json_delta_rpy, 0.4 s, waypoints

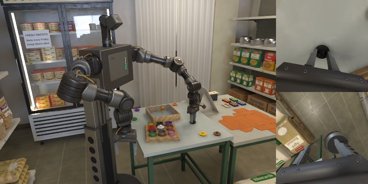R 401 -380 176, 0 0 -100, -93 -37 0, 80. L 533 399 26, 0 0 -100, -27 -96 0, 32. Camera 913 -1105 786, -48 82 -31, 87 49 -5

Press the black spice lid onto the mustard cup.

{"right": {"position": {"x": 0.0, "y": 0.1, "z": 0.0}, "rotation": {"roll": 0.0, "pitch": 0.0, "yaw": -0.4}}, "left": {"position": {"x": -0.8, "y": -0.3, "z": -4.2}, "rotation": {"roll": 0.2, "pitch": 0.0, "yaw": 0.2}}}
